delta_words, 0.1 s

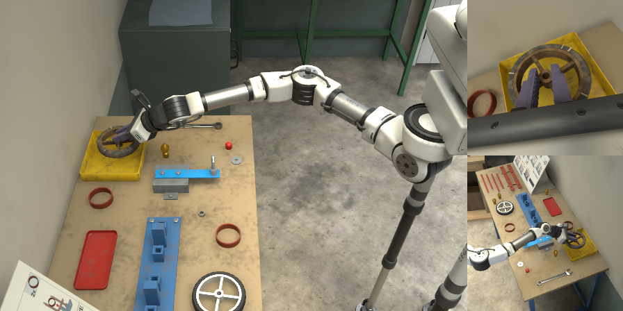R -332 915 1032, -81 56 17, 20 0 98, 19. Base. Camera 1013, 0 69 72, 100 0 0

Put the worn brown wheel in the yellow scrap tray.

R left 18 down 5 away 6 tipaway 0 close 19
